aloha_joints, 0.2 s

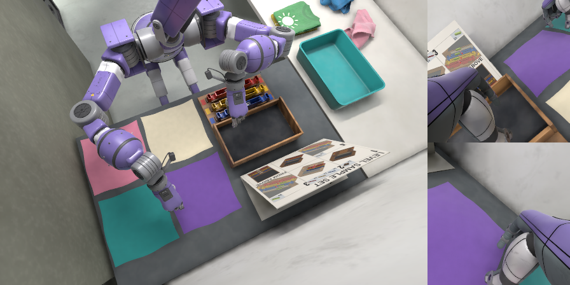R joints 137 43 -87 74 77 -66 26, 712 -234 66, 0 0 -100, 99 12 0, 28, tips 15 17 125, 15 76 126, 6 44 74, -10 40 66. L joints 142 40 -72 114 76 -94 63, 534 80 151, 0 0 -100, -99 16 0, 27, tips 15 -18 124, 15 -76 125, 7 -44 75, -10 -40 66. Torso joints 211. Base. Camera 818 -165 933, -27 17 -95, 43 90 4
[2.471, 0.692, -1.257, 1.988, 1.323, -1.641, 1.101, 0.28, 0.015, -0.018, 0.124, 0.015, -0.076, 0.125, 0.007, -0.044, 0.075, -0.010, -0.040, 0.066, 2.387, 0.750, -1.518, 1.287, 1.352, -1.149, 0.456, 0.29, 0.015, 0.017, 0.125, 0.015, 0.076, 0.126, 0.006, 0.044, 0.074, -0.010, 0.040, 0.066, 0.211, 0.000, 0.000, 0.000]

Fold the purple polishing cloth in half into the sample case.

[2.453, 0.589, -1.284, 1.847, 1.267, -1.607, 1.061, 0.29, 0.015, -0.017, 0.124, 0.015, -0.076, 0.125, 0.007, -0.044, 0.075, -0.010, -0.040, 0.067, 2.372, 0.751, -1.519, 1.290, 1.343, -1.135, 0.460, 0.29, 0.015, 0.017, 0.125, 0.015, 0.076, 0.126, 0.006, 0.043, 0.074, -0.010, 0.040, 0.066, 0.211, 0.000, 0.000, 0.000]
